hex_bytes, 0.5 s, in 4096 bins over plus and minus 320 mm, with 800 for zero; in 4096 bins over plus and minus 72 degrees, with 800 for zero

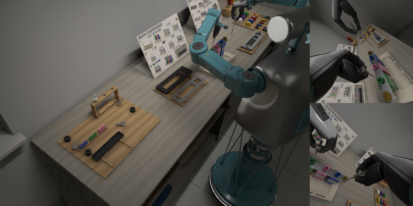R 520 801 1544, 1 99 11, -66 -7 75, 7, tips 14 35 124, 24 58 126, 6 57 125. L 383 871 1454, -1 99 10, -43 9 -90, 7, tips 16 -37 124, 24 -59 125, 7 -59 125. Base. Camera 1139, 0 72 70, 100 -1 0

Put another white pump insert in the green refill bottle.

800800800800800800FFF80080080080080080080080080081682A9F2800800800FFF800800800800800800800800800800800800
